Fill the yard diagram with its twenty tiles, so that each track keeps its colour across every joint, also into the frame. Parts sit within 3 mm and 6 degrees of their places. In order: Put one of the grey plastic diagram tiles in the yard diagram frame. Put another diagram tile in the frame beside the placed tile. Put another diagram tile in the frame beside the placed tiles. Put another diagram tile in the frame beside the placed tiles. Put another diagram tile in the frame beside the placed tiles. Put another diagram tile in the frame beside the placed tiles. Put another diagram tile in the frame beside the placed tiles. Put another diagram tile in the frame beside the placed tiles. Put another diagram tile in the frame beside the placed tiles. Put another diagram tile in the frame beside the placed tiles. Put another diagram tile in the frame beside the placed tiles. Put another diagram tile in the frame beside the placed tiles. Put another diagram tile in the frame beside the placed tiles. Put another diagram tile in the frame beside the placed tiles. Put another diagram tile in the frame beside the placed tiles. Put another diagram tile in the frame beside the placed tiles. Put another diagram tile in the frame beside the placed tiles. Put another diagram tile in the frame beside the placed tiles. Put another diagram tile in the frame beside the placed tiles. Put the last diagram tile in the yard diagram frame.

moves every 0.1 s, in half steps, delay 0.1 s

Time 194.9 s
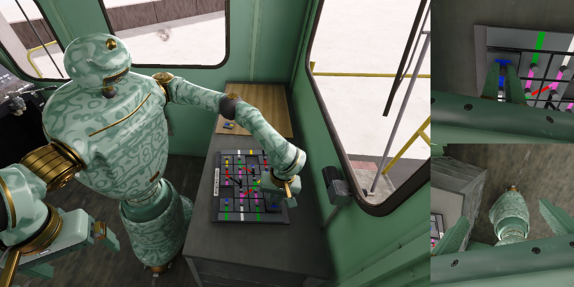C544 R430605278500600500407500463110e365577258 L541654334500600500402500520011e509599399

hold
hold
L501498502
L501498502
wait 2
L498506501
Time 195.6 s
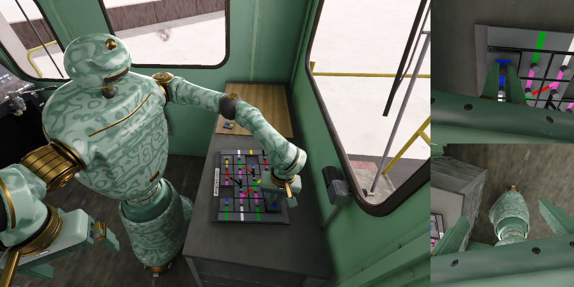C544 R430605278500600500407500463110e365577258 L542654334500600500402500520011e509599399

L496514502
L497518503
L499516503
L500514500
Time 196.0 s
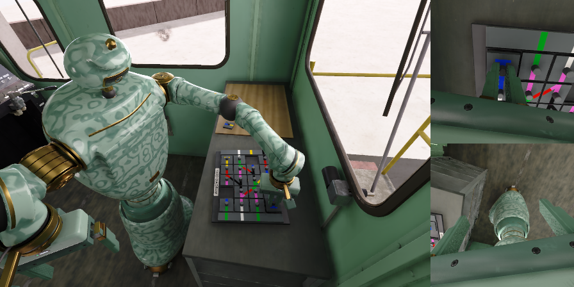C544 R430605278500600500407500463110e365577258 L541657335500600500402500520011e509601399

L499510498
L500510500
hold
hold
L500498500
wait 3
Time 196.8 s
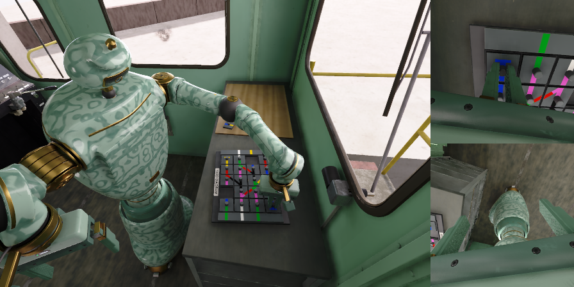C544 R430605278500600500407500463110e365577258 L541659334499600500402499520011e509602399

L500500500500500500519
hold
hold
hold
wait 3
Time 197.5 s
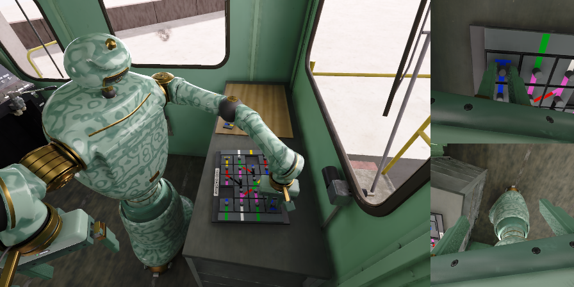C544 R430605278500600500407500463110e365577258 L541659334499600500402499520031e509602399

hold
L499494503
L499482503
L499470513500502500500
L495460539500506500500
